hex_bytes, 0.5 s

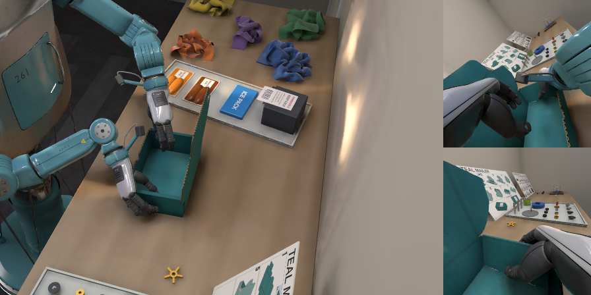R -107 990 746, 70 71 -6, -13 5 -99, 27, tips 15 26 125, 21 67 125, 5 67 125. L -96 890 870, 7 98 -16, -39 17 90, 40, tips 15 -19 124, 21 -74 125, 4 -75 125. Base. Camera 1883, 5 72 69, 100 -7 0

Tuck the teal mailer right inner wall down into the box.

800800800800800800CCD8038278008017C47F67F67DC7F88856118C38D98AEAB8DE47FF7408017F78CE8038008AA806800800800
